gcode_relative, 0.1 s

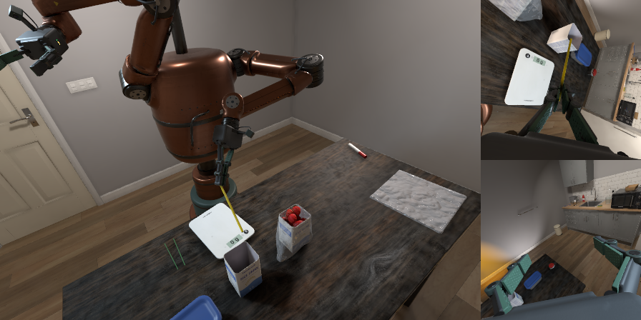R 260 -543 627, 75 -59 -30, -62 -79 0, 138. L 492 -144 225, 42 -55 -72, 11 -76 65, 6. Camera 1063 -384 715, -72 41 -56, 55 83 -10

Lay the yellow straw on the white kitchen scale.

T2 G91 G1 X-6.1 Y0.4 Z-9.7 A2.5 B-2.4 C-2.6 S0.2
